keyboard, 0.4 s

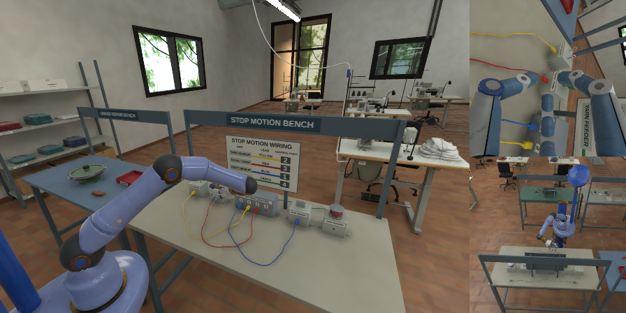R -117 537 890, -60 47 65, 47 -44 76, 31, tips 0 -24 146, 20 12 147, -21 12 147. Base. Camera 1604, -2 37 93, 100 5 0

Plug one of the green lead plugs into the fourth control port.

> x1 B 16 -63 0.0
